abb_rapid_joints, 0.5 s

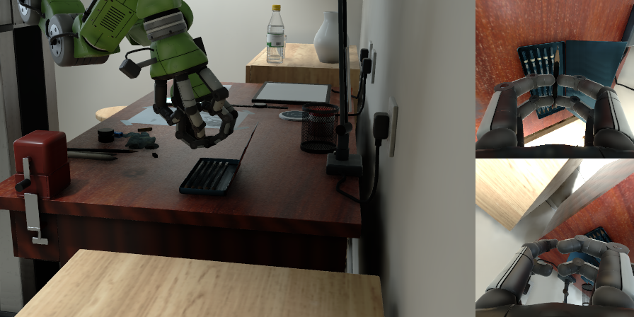R joints 45 14 42 66 141 138 -52, 497 -539 143, 31 0 -95, -72 65 -24, 0, tips 0 0 147, 18 11 108, -18 12 108, -18 -12 108. L joints -58 44 5 49 134 99 22, 476 -316 56, 37 -9 -92, 92 -8 38, 2, tips 18 10 130, 18 -8 130, -18 -9 130, -18 9 130. Torso joints 648. Camera 705 -1431 376, -16 94 -29, 99 17 1
T_ROB_R: MoveAbsJ [45.1,13.8,41.6,66.3,140.6,138.2,-51.6], vmax, fine, tool0;
T_ROB_R: g_MoveTo 0.0;
T_ROB_R: Set_thumb [0.4,-0.2,146.9];
T_ROB_R: Set_index [18.4,11.2,108.0];
T_ROB_R: Set_middle [-18.4,11.5,108.5];
T_ROB_R: Set_ring [-18.4,-11.5,108.5];
T_ROB_L: MoveAbsJ [-58.5,43.8,5.3,49.5,133.6,99.2,22.3], vmax, fine, tool0;
T_ROB_L: g_MoveTo 1.6;
T_ROB_L: Set_thumb [18.4,9.7,129.8];
T_ROB_L: Set_index [18.4,-7.9,129.9];
T_ROB_L: Set_middle [-18.4,-8.6,129.9];
T_ROB_L: Set_ring [-18.4,9.0,129.9];
Set_torso [648.2];

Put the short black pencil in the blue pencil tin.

T_ROB_R: MoveAbsJ [45.1,13.8,41.6,66.3,140.5,138.3,-51.6], vmax, fine, tool0;
T_ROB_R: Set_index [18.4,11.0,107.9];
T_ROB_R: Set_middle [-18.4,11.6,108.4];
T_ROB_R: Set_ring [-18.4,-11.6,108.4];
T_ROB_L: MoveAbsJ [-59.2,46.7,2.4,46.6,134.4,93.1,34.7], vmax, fine, tool0;
T_ROB_L: g_MoveTo 0.0;
T_ROB_L: Set_thumb [18.4,7.5,128.5];
T_ROB_L: Set_index [18.4,-5.0,127.7];
T_ROB_L: Set_middle [-18.4,-4.8,127.6];
T_ROB_L: Set_ring [-18.4,4.9,127.7];
